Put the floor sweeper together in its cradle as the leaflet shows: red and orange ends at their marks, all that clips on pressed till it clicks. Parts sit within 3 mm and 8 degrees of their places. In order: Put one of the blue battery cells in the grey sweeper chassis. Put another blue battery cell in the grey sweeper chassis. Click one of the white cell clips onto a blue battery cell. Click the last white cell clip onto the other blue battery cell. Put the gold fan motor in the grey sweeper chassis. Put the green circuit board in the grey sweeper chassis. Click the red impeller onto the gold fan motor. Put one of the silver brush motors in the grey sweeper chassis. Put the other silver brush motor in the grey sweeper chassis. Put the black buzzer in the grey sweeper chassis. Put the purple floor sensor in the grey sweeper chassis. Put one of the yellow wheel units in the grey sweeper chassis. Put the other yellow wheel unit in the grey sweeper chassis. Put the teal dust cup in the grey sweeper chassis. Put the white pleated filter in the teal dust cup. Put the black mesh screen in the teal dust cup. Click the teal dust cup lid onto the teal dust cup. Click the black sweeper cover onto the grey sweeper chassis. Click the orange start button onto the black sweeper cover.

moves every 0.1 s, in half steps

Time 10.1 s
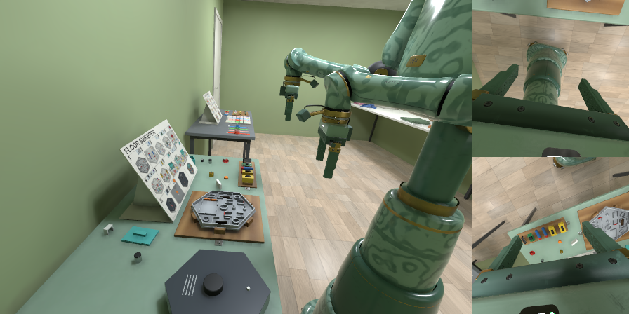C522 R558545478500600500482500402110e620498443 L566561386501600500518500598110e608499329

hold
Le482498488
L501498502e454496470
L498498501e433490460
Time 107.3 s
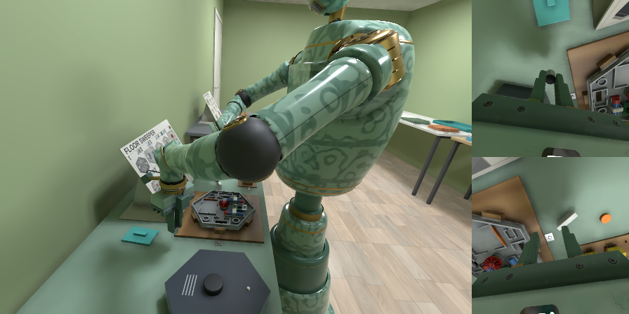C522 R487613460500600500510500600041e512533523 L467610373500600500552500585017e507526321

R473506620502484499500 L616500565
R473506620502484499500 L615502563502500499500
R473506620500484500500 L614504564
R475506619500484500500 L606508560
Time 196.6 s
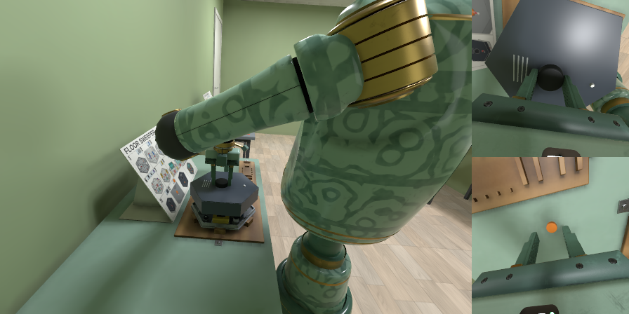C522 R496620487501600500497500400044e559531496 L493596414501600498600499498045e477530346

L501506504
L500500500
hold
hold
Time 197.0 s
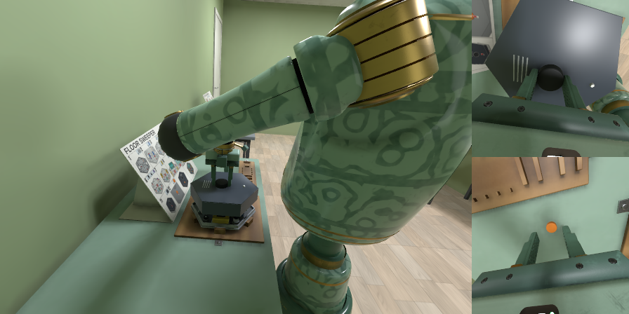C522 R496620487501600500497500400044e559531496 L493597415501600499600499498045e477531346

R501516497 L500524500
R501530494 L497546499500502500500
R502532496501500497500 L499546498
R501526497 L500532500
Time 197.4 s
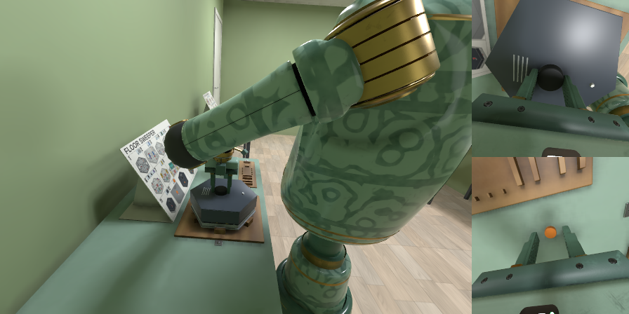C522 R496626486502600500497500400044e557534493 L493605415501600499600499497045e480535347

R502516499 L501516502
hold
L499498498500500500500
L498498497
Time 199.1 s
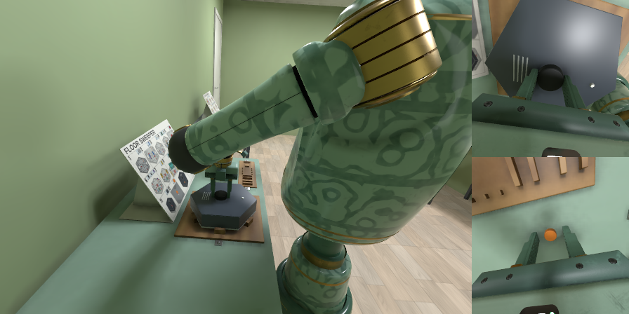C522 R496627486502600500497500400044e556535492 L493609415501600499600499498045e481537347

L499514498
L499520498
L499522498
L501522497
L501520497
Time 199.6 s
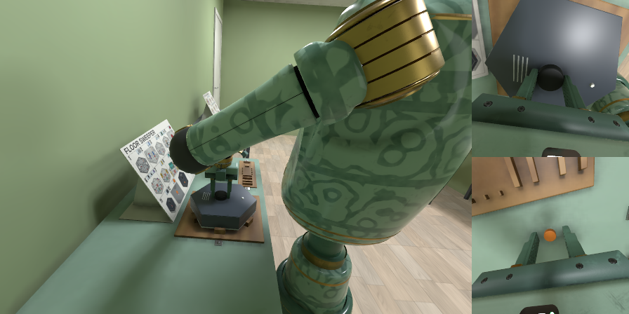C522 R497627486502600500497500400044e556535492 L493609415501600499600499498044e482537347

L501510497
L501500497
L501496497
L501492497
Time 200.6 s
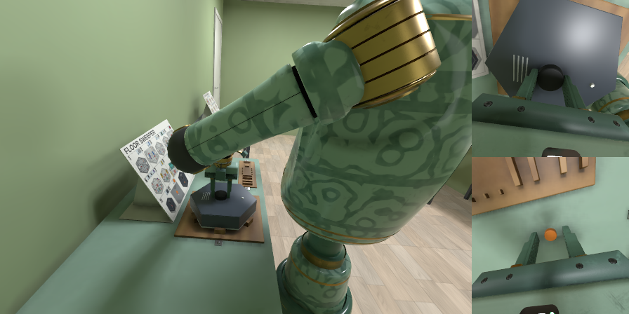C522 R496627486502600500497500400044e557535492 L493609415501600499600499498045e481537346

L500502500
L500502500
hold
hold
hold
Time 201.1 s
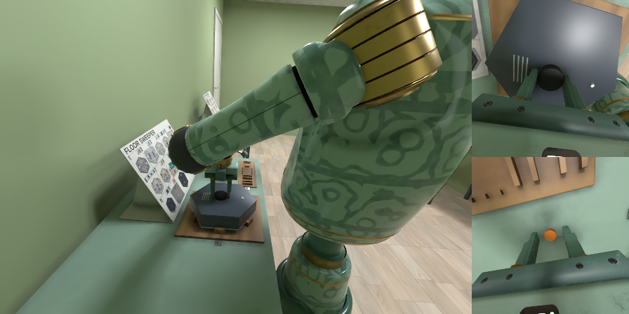C522 R496627486502600500497500400044e556535492 L493609415501600499600499498045e482537347

R500498500500500500460 L502502499500500500526
R500498500500500500460
R500500500500500500460
R502500499
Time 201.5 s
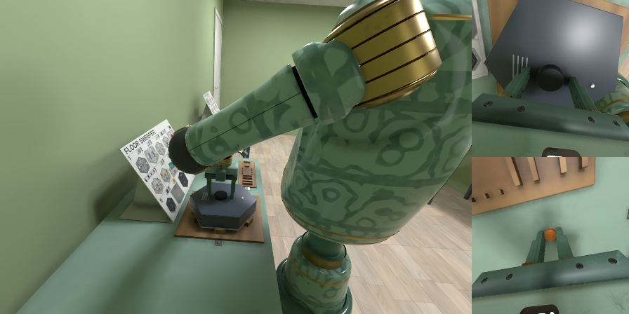C522 R496627486502600500497500400021e556535492 L493610415501600499600499498071e482537346

L500496500
L499480498
R500496500 L497464492
R501478497 L483464466
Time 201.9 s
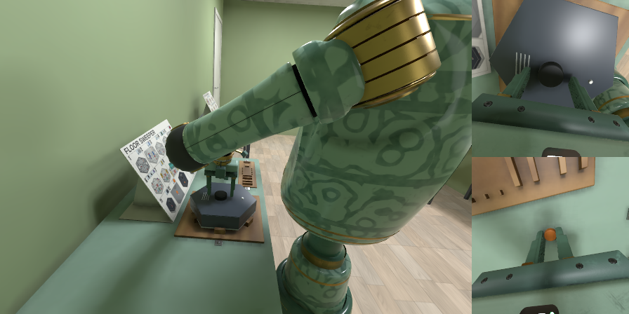C522 R496627486502600500497500400021e557535492 L493606414501600499600499498071e480535346

R502458492 L464474438e471490433
R508442468 L451484415
R515434442 L444490403
R521438415 L442494400
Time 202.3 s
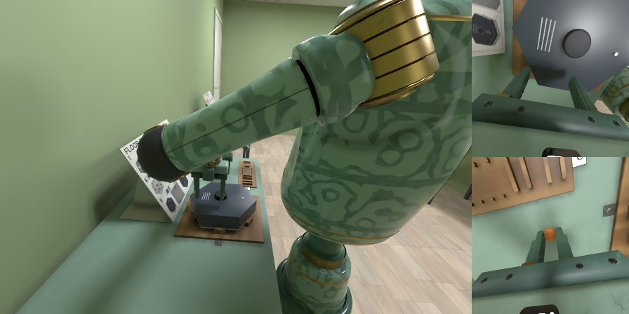C522 R498616480501600500497500400021e560529497 L483601398501600499600499498071e474533328

R527452394497502499500 L443496401
R529466383 L444498400
R531476379499500498500e474502486 L443500398
R531480375 L443500401
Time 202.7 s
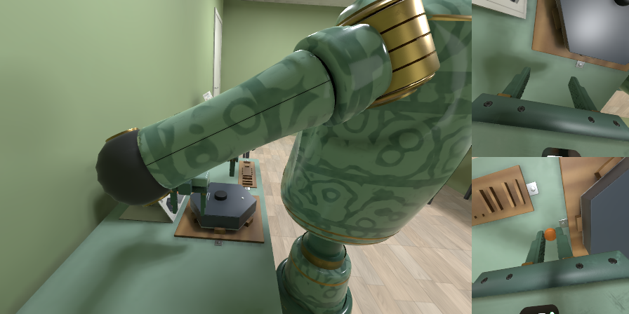C522 R504607456501600500497500400021e558528497 L471601376501600499600499498071e473529307

R529482376 L444498403
R530484378 L450498413500500500500
R531482382 L459498429
R527484394 L471498448
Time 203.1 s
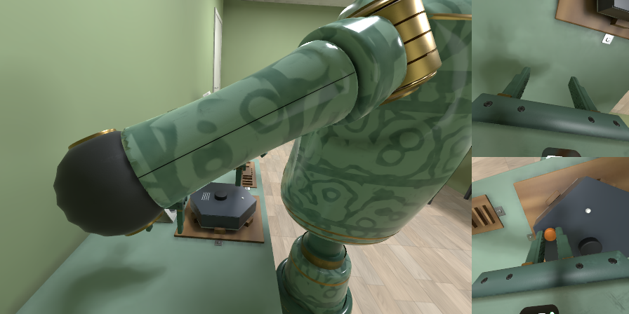C522 R510603430501600500497500400021e548532489 L460601358502600500600498498071e476525291

R523486411 L480498463
R518490436 L491500482
R510494457 L497500495
R506496477
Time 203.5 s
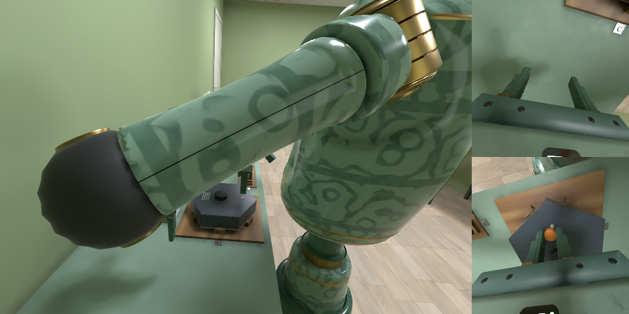C522 R514601415501600500497500400021e541535481 L457601352501600500600499498071e477523287

hold
hold
hold
hold
R499516503499500498500
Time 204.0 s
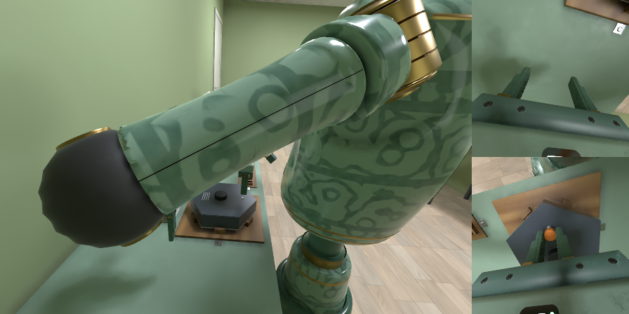C522 R514601414502600500497500400021e540535480 L457601353501600500600499498071e477523287

R499532506501500497500
R499532506
R501522502
R500510500
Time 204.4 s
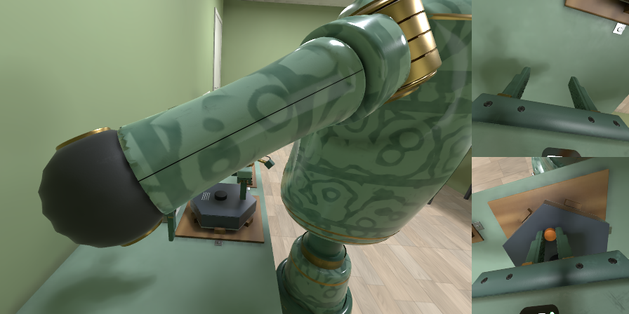C522 R514607415503600500497500400021e542538479 L457601353501600500600499498071e477523287

R498502501
hold
R498500501
R498506501
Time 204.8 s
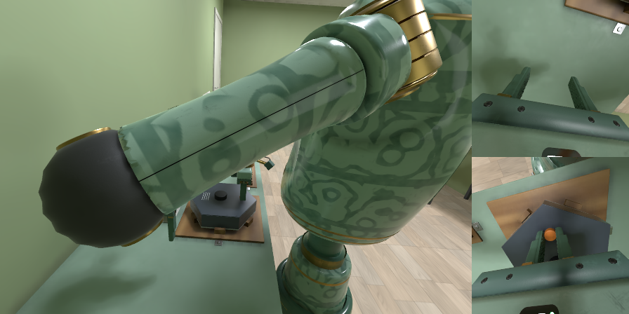C522 R514608415503600500497500400021e542538479 L457600353501600500600499498071e477523287

R500510500
hold
R498506501
hold
hold
R498508501
R498510501
R498512501
R498514501
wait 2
R498510501
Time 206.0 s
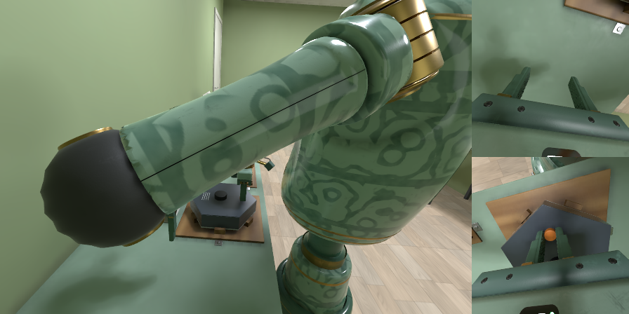C522 R514608415503600500497500400021e542538479 L457600353501600500600499498071e477523288

R498504501
R498500501
R498496501
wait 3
R498500501
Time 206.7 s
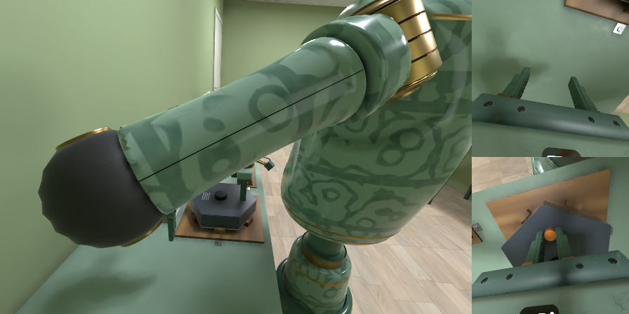C522 R514608415503600500497500400021e542538479 L457600353501600500600499498071e477523287

R498504501
R498504501
hold
hold
R498504501500500500510
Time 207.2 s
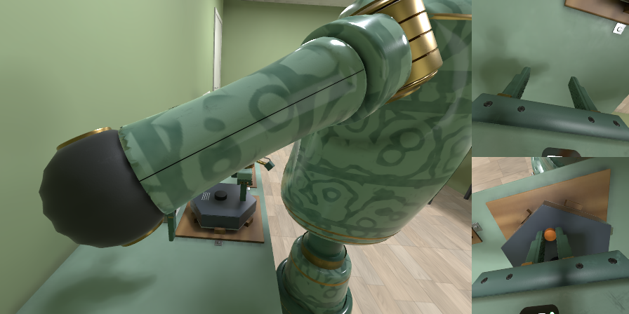C522 R514608415503600500497500400021e542538479 L457600353501600500600499498071e477523287

R498504501500500500505
hold
hold
R503490501
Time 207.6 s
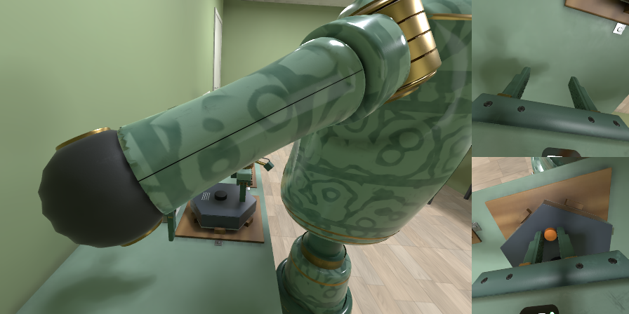C522 R514609415503600500497500400026e542538479 L457601353501600500600499498071e477523287

R505470504
R514454522
R528448546
R542444568500500500500
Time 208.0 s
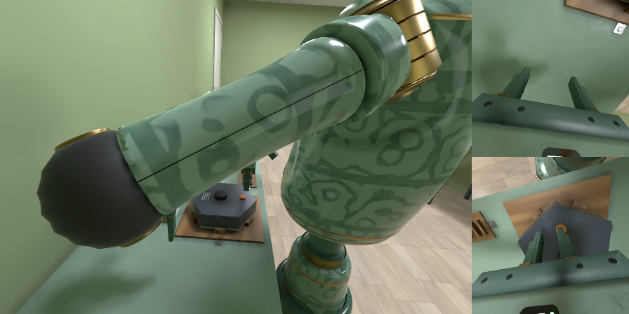C522 R518599422502600500497500400026e544533485 L457601352501600500600499498071e477523287

R552442583
R550446584501500502500
R545454576
R537464557500500500500
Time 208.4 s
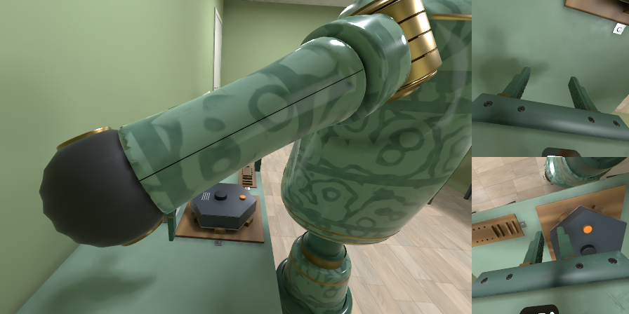C522 R528588439501600500497500400026e560522500 L457600353501600500600499498071e477523287

R526474540
R515486526
R508494512
hold
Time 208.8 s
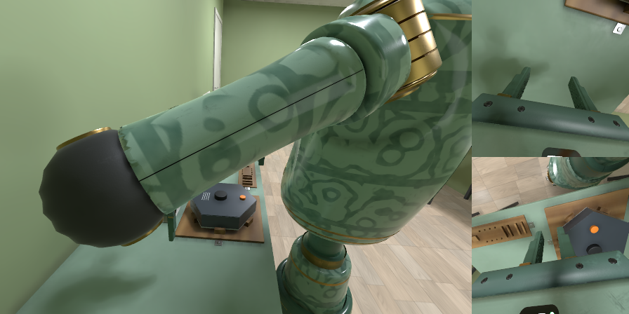C522 R530585444501600499497499400026e567518504 L457601353501600500600499498071e477523287

R500500500
hold
hold
hold
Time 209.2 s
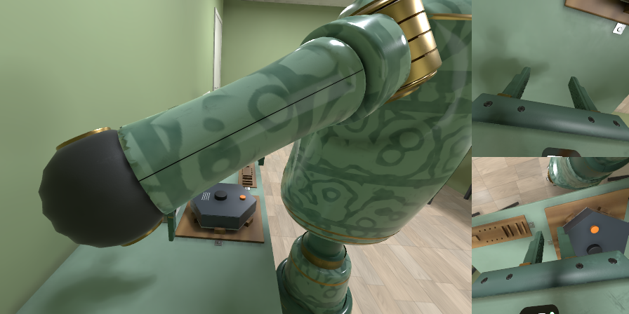C522 R530585444501600500497500400026e567518504 L457601353501600500600499498071e477523287

hold
hold
hold
hold
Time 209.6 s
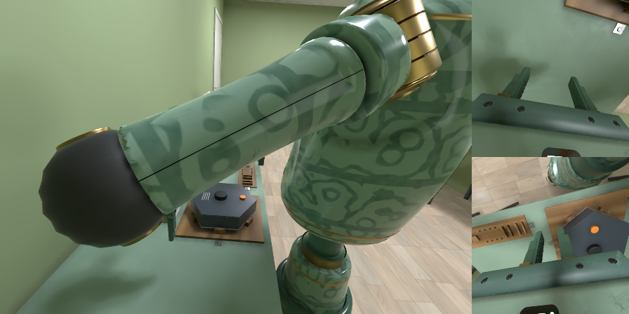C522 R530585444501600500497500400026e567518504 L457601353501600500600499498071e477523287

done
